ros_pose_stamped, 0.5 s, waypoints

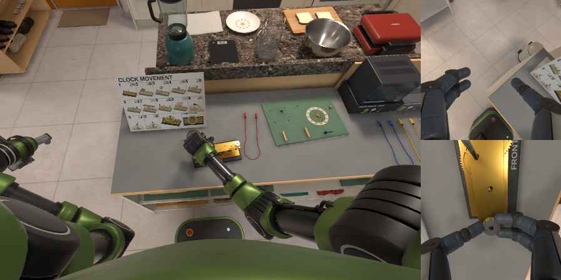R 489 37 74, -1 0 -100, -99 -14 1, 14, tips 0 -18 129, 12 14 130, -12 14 129. L 388 536 395, 39 38 -84, 70 -71 0, 67, tips 0 43 145, 12 -41 147, -12 -41 147. Base. Camera 95 -2 983, 44 -3 -90, -7 -100 0
right_pose: {position: {x: 0.4888, y: 0.0368, z: 0.0735}, orientation: {x: 0.757, y: -0.654, z: -0.002, w: 0.002}}
right_gripper: {position: 0.0142}
right_thumb: {thumb_x: 0.0000, thumb_y: -0.0175, thumb_z: 0.1288}
right_index: {index_x: 0.0115, index_y: 0.0136, index_z: 0.1300}
right_middle: {middle_x: -0.0115, middle_y: 0.0140, middle_z: 0.1291}
left_pose: {position: {x: 0.3883, y: 0.5360, z: 0.3951}, orientation: {x: -0.887, y: -0.365, z: -0.263, w: 0.107}}
left_gripper: {position: 0.0668}
left_thumb: {thumb_x: 0.0000, thumb_y: 0.0426, thumb_z: 0.1451}
left_index: {index_x: 0.0115, index_y: -0.0414, index_z: 0.1465}
left_middle: {middle_x: -0.0115, middle_y: -0.0411, middle_z: 0.1467}
base: {forward: 0.0000, left: 0.0000, turn_left: 0.000}

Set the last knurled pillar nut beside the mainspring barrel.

right_pose: {position: {x: 0.4876, y: 0.0359, z: 0.0726}, orientation: {x: 0.305, y: -0.952, z: -0.003, w: 0.000}}
right_gripper: {position: 0.0001}
right_thumb: {thumb_x: 0.0000, thumb_y: -0.0052, thumb_z: 0.1218}
right_index: {index_x: 0.0115, index_y: 0.0062, index_z: 0.1258}
right_middle: {middle_x: -0.0115, middle_y: 0.0043, middle_z: 0.1236}
left_pose: {position: {x: 0.3883, y: 0.5359, z: 0.3952}, orientation: {x: -0.887, y: -0.365, z: -0.263, w: 0.107}}
left_gripper: {position: 0.0665}
left_thumb: {thumb_x: 0.0000, thumb_y: 0.0424, thumb_z: 0.1451}
left_index: {index_x: 0.0115, index_y: -0.0410, index_z: 0.1465}
left_middle: {middle_x: -0.0115, middle_y: -0.0413, middle_z: 0.1465}
base: {forward: 0.0000, left: 0.0001, turn_left: 0.000}
